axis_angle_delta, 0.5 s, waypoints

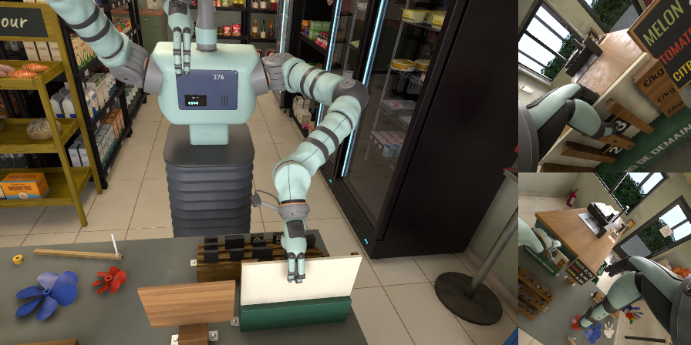R 403 -40 540, 0 0 -100, 100 0 0, 81, tips 13 -10 103, 18 89 104, 3 90 105. L 638 165 172, 14 0 -99, -99 -2 -14, 20, tips 13 -22 104, 17 -54 105, 3 -55 105. Base. Camera 1074 8 701, -83 14 -53, 14 99 5

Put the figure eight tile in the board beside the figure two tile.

right position: 0.1 0.0 0.0
left position: 0.2 0.1 -1.5; rotation: 0.04 -1.00 -0.03 0.2; gripper: 3.2; thumb: 0.1 0.5 -0.1; index: 0.0 -0.7 0.0; middle: 0.0 -0.7 0.0
base: 0.0 0.0 0.0
